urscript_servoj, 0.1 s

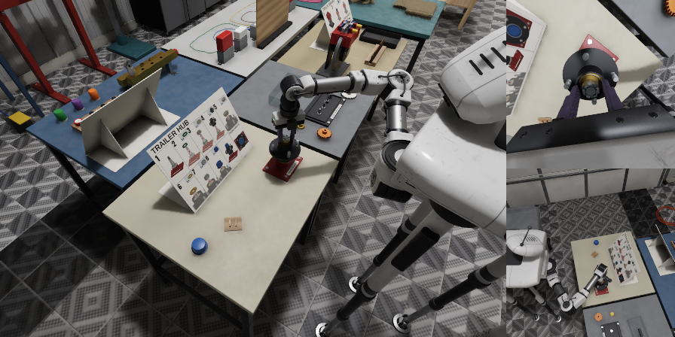R joints 66 103 -80 119 -74 92 85, 651 -32 166, 0 -1 -100, -51 -86 0, 41. Torso joints 600. Base. Camera 192 643 944, 44 -47 -77, -73 -68 0
servoj([1.1484, 1.8048, -1.4039, 2.0778, -1.2920, 1.6024, 1.4890])
rq_move(160)
set_torso([0.600])
set_base([0.000, 0.000, 0.0000])

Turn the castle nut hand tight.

servoj([1.1373, 1.7455, -1.3712, 2.0789, -1.3274, 1.6618, 1.0254])
set_torso([0.601])
